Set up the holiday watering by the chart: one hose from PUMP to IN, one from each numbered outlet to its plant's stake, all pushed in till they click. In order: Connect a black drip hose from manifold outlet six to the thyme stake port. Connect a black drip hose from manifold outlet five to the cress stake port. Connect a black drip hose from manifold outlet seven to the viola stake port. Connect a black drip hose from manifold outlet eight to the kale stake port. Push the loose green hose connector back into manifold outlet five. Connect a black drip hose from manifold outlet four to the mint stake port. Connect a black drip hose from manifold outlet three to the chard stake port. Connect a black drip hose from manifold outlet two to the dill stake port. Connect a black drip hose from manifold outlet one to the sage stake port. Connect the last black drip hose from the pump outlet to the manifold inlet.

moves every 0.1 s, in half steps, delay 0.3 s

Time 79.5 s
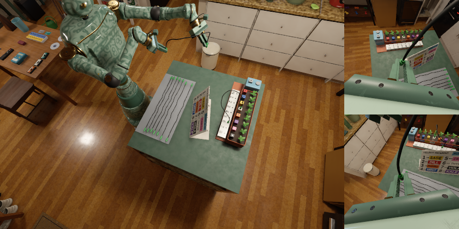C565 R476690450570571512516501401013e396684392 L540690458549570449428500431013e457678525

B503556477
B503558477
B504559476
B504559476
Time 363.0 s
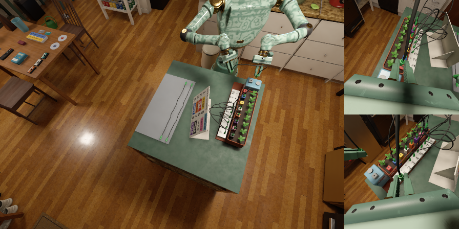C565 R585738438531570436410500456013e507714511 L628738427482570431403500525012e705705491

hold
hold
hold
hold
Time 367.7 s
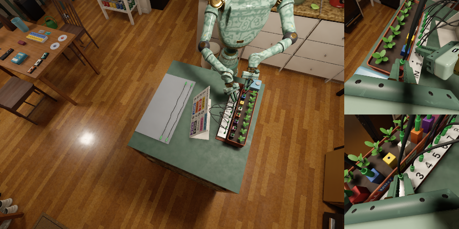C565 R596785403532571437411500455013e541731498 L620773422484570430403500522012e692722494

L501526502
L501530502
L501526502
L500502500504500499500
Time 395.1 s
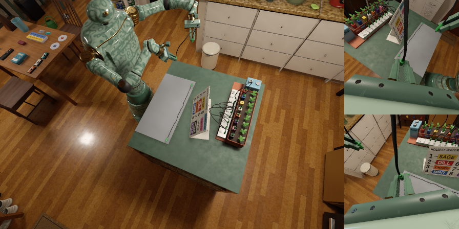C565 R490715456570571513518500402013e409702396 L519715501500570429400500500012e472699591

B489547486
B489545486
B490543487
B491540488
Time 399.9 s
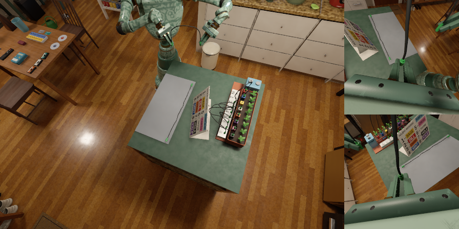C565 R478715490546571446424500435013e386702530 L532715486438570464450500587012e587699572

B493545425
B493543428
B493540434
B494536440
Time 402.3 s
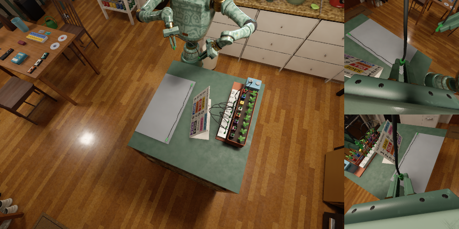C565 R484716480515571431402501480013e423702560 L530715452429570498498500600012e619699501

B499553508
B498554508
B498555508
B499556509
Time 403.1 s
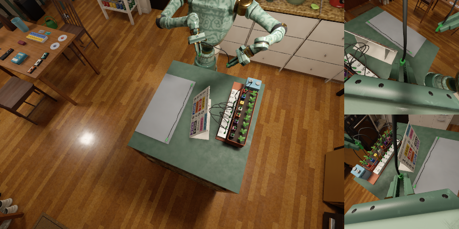C565 R530715459518571431403500475013e465702536 L577715433429570495493500600012e663699486

B499552508
B499550508
B499548507
B499545506
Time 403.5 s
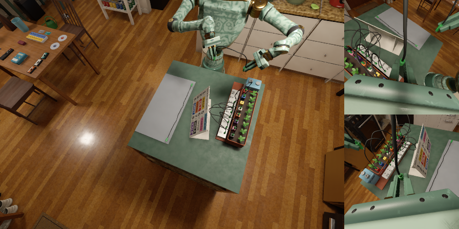C565 R554715449519571432404500473013e487702524 L602715423429570493491500600012e687699478

B499542506
B499539506
B499536506
B499533505
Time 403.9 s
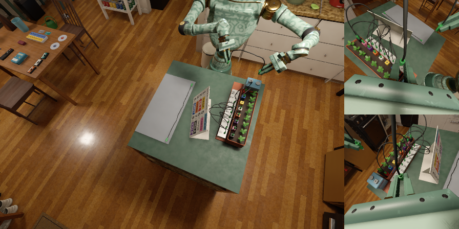C565 R575715440521571432404500471013e507702514 L624715416429570492489500599012e707699473

B499529504
B500524504
B500519503
B500515502
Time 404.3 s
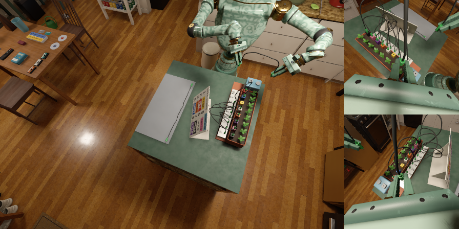C565 R590715434522571433405500470013e522702506 L639715411429570491487500599012e724699469

B500511502
B500507501
hold
hold
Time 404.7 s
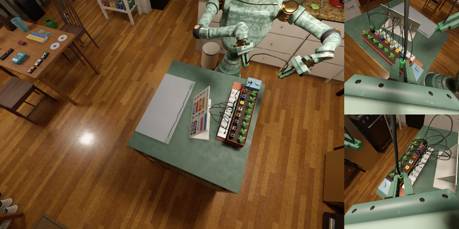C565 R601715430522571433405500469013e531702502 L650715407429570490486500599012e732699466

hold
hold
hold
hold
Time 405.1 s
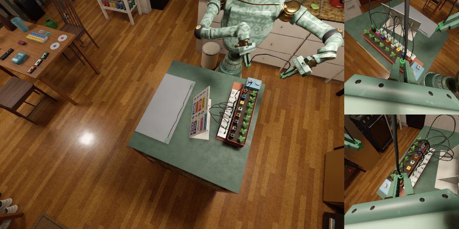C565 R603715430523571433405500468013e532702501 L652715407430570490486500599012e734699466

hold
hold
R499512498 L497514500
R499530496 L492534496
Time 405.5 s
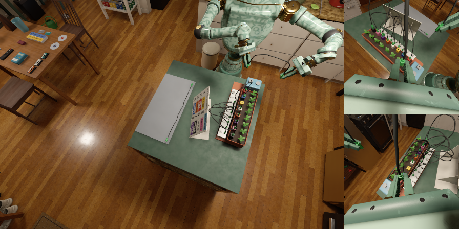C565 R603715430523571433405500468013e532702501 L652715407430570490486500599012e734699466

R498556491 L484560492
R498574487 L477580489500502500500
R497588485499502498500 L476594488
R495592484 L475598486
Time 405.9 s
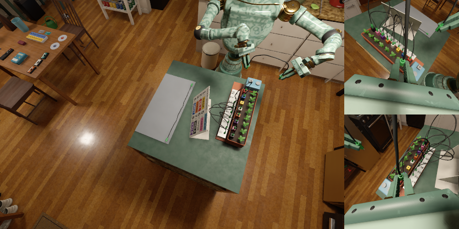C565 R603718429523571433405500468013e532704502 L651719406430570490486500599012e734700466

R495594484 L473600487
R497594485 L469596488500500500500
R498594484498502501500 L456584488
R497594482 L442568488
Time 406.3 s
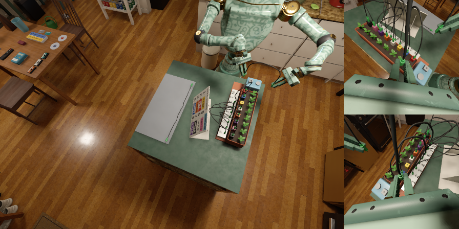C565 R602737426522571433405501469013e533715504 L646738403429570491487500599012e730708464

R497592482 L428554490499500498500
R497592485 L417542492
R501588484499502498500e523530508 L412536492e429518475
R503582483 L416532490
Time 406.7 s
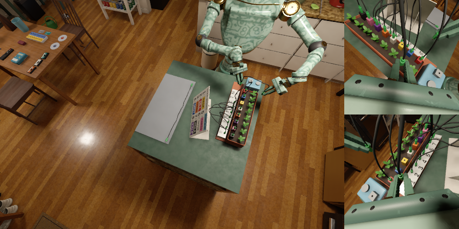C565 R601757422521571433405500470013e537726508 L637756400429570492488499599012e721717461

R503568483 L427528492
R505556486 L438522493
R504534492 L458512496
R502518496 L477506499
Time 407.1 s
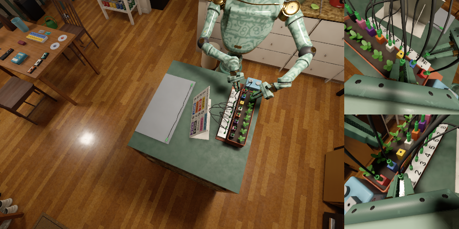C565 R601776418520571432404500471013e542733509 L619765398430571492488499599012e707721456

R500508500 L492502499
L497500500
R500500500 L497498500
hold
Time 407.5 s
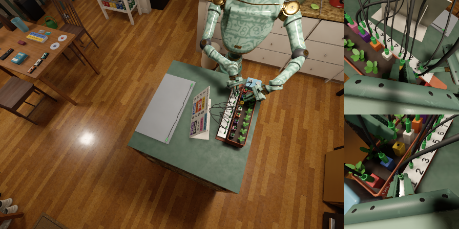C565 R601785416521571432404500471013e546736510 L610768397430571491488500599012e698724455

hold
hold
hold
hold
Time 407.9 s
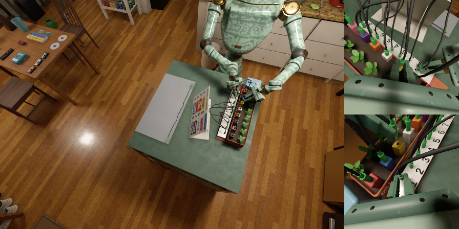C565 R601786416521571432404500471013e546736510 L609769397430571491488500599012e697724455

hold
hold
hold
hold
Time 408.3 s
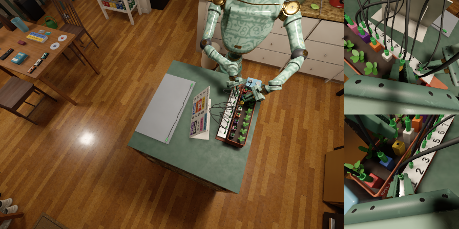C565 R601786416521571432404500471013e546736510 L609769397430571491488500599012e697724455

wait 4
L500500503
L498502501
L498506501
L498508501
L498508501
L498506501
L500506503
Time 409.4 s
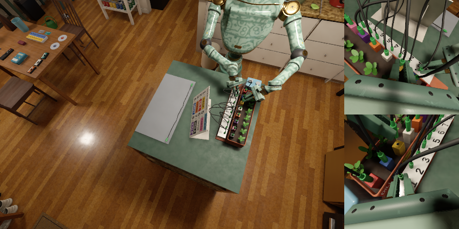C565 R601786416521571432404500471013e546736510 L609769397430571491488500599012e696724455

L501508502
L501510502
L500510500
L501512502
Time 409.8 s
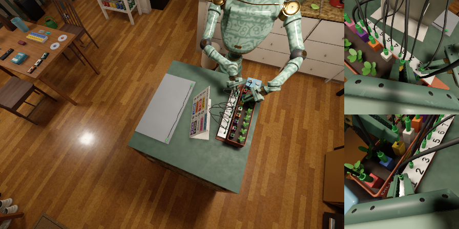C565 R601786416521571432404500471012e546736510 L609771397430571491488500599012e696725455

R500500500 L500516503
L500518503
L500520503
L500524503
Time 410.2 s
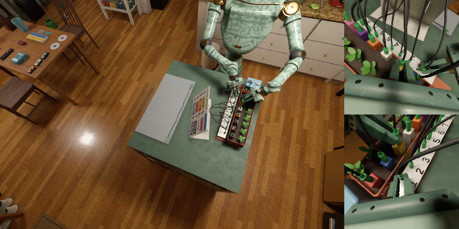C565 R601786416521571432404500471012e546736510 L609773397429570491488500599012e696726455

L500526503
L500530503
L500528503
L500532503
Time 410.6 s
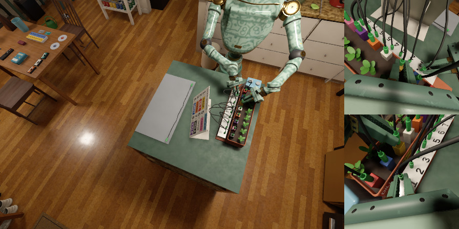C565 R601786416521571432404500471012e546736510 L609774397429569491487501599012e695727456

L500538503
L499502498500500497500
L500502500501500494500
hold
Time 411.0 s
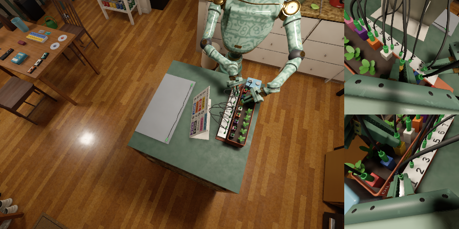C565 R601786417521570432404500471012e546736510 L609774397428568490487501599012e695728456

hold
hold
hold
R499502498 L500504503502500496500
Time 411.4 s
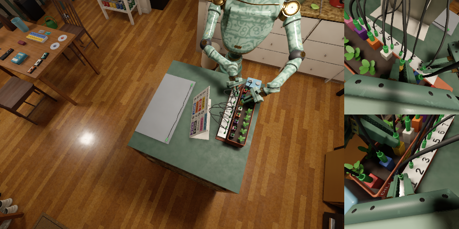C565 R601786416521571432404500471012e546736510 L609774397429569491488500599012e696727456

R499504498
R498506497
R499506496
R499506496
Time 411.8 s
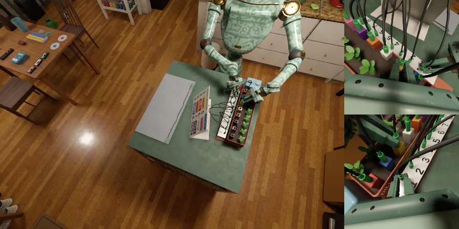C565 R601786416521571432404500471012e546736510 L609774397429570491487500599012e695727456

R499506496
R499508498
R500510500
R498510501
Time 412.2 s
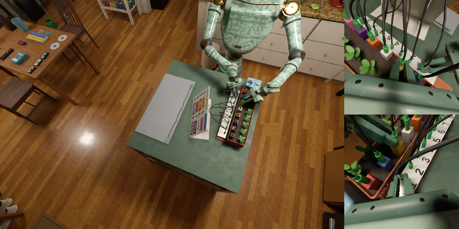C565 R601788415521571432404500471012e547736509 L609774397429570491487500599012e695727456

R498510501
R501512502
R501514502
R501518502
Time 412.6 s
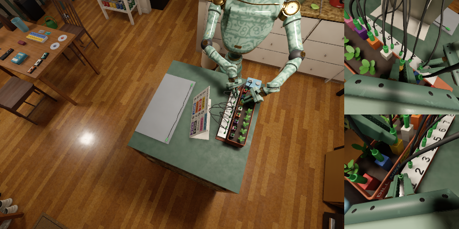C565 R601789415521571432404500471012e548736509 L609774397429570491487500599012e695727456

R501522502
R500522503
R500526503
R501528502
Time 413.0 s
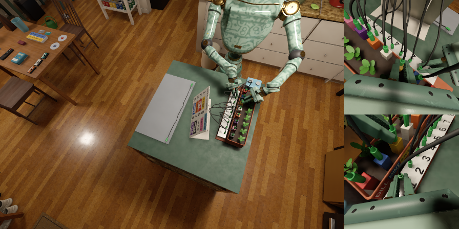C565 R601791415521570431404500471013e548737510 L609774397430570490487501599012e695727456

R500500500500500500500 L500500500500500500500
R500500500503500500500
hold
hold
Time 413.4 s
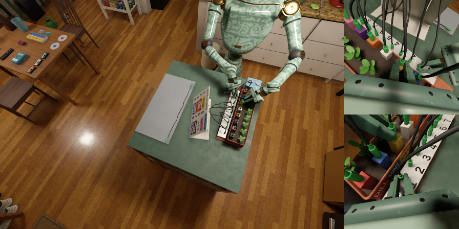C565 R601792415521569431404499471013e549738510 L609774397429570490487501599012e695727456

hold
hold
R501500502502500499510 L500500500500500500510
R500502503503500500500
hold
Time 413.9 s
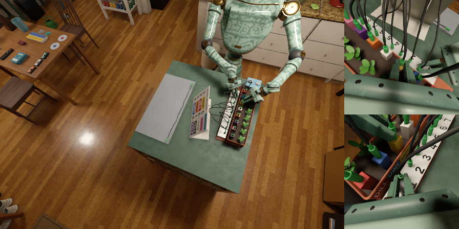C565 R601792415521570431404500471013e549738510 L609774397429570490487501599012e695727456

hold
hold
hold
R500498500
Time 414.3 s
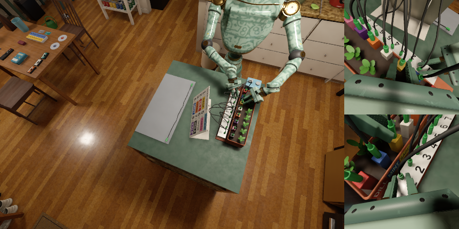C565 R600792415520571432404500471023e549738510 L609775397429570490487500599022e695727456

R500492503 L503494500
R499486508 L508486501
R495472514 L520472503
R494458519 L532462504
R494440522 L552456507
R493426525 L572456510
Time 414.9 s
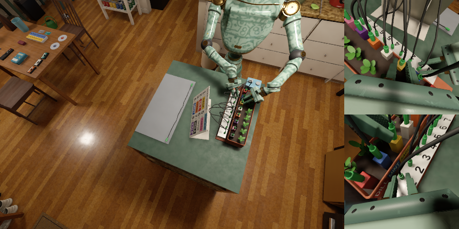C565 R600791416520571432404500471023e548737510 L610773397429570490487501599022e696726456

R492414526 L586454509
R492408526e462464496 L593454511
R492406526 L590448511
R492404526 L582442510
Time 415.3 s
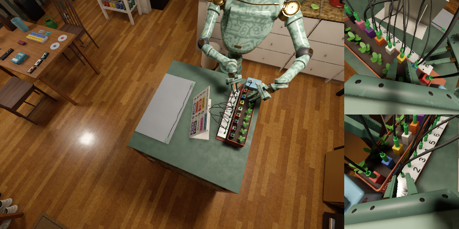C565 R599779420521571432404500471023e541735512 L620765398429570490487501599022e708723457

R492404526 L563428508
R491406529 L547418510
R496416535 L541426525
R504432546 L538440544
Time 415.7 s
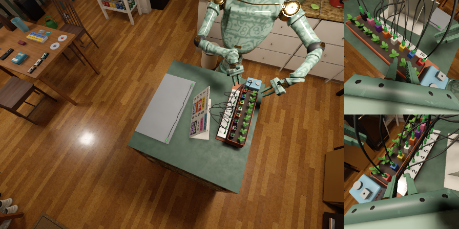C565 R597759425521570432404500471023e533728511 L638754400429570490486501599022e723716462

R515456561503500500500 L537464564
R522476571 L534484577
R522490561 L527496567
R518498544 L518498549
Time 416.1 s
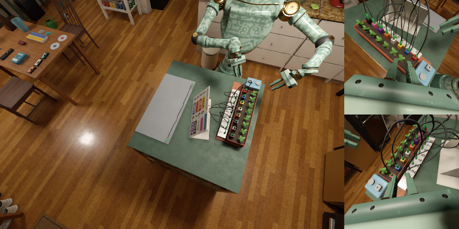C565 R597742433521570432404500471023e528721510 L648739405429570490487501599022e732709467

R509502523 L509500526
hold
hold
hold
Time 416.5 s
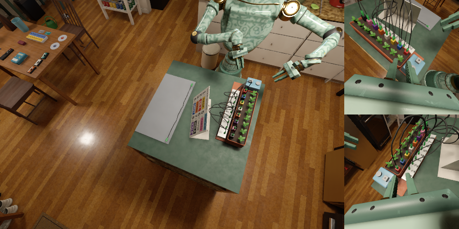C565 R601738445521570432404500471023e527720511 L653737419429570490487501599022e743703476

hold
B500497500
B500491499
R497498502 B501485498
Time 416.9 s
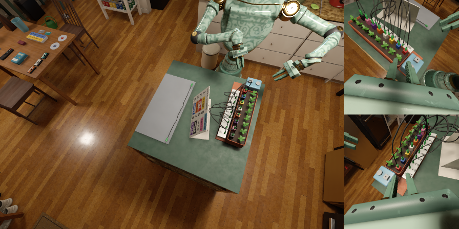C565 R601738446521571432404500471023e527720511 L654737420429570490487500599022e743703476

B501478497
B501471496
B501465495
B501459495
